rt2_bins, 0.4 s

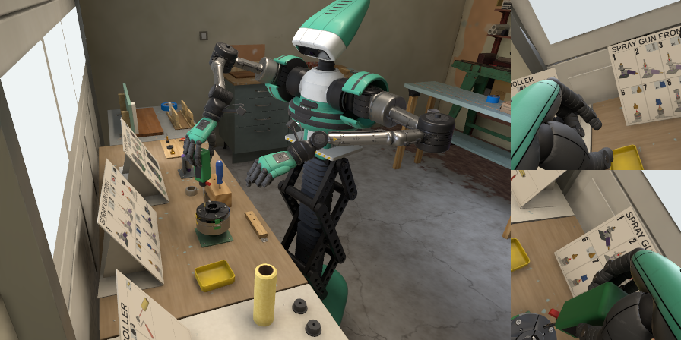R 556 13 324, 0 -2 -100, 96 29 -1, 36, tips 15 21 124, 21 72 126, 4 73 125, -14 72 121, -28 67 109. L 505 225 321, 26 -38 -89, -95 5 -30, 13, tips 15 -27 124, 15 -67 126, 7 -43 74, -10 -41 66, -22 -39 60. Base. Camera 1074 959 832, -55 -71 -45, -80 60 3

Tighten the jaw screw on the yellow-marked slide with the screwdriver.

0 134 116 122 128 127 115 199 128 128 128 128 128 128 128 128 128 128 128 128 128 128 128 128 128 128 128 128 128 221 128 128 128 128 128 128 128 128 128 128 128 128 128 128 128 128 128 128
